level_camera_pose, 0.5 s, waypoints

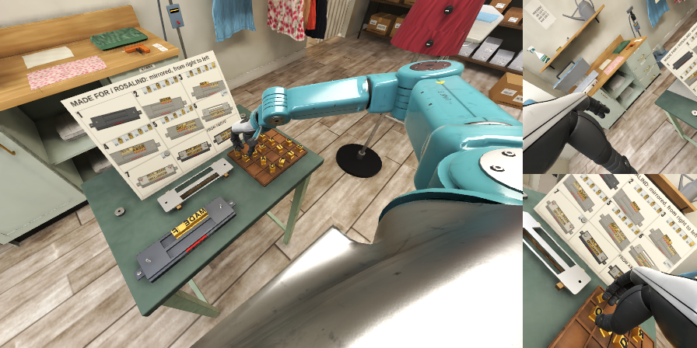R -54 461 462, 0 100 0, -75 0 67, 26, tips 15 26 125, 24 67 125, 7 67 125. L -550 100 59, 0 100 0, 61 0 -79, 96, tips 15 12 123, 21 -106 124, 4 -106 125. Base. Head -38 52. Camera 519, 0 79 62, 100 0 0
R487615366500600500425500567026t500500500i500500500m500500500 L362525265500600500561500421096t500500500i500500500m500500500 B500500500 E500500

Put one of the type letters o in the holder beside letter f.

R486621366500600500426499567019t500505500i500496500m500496500 E501500
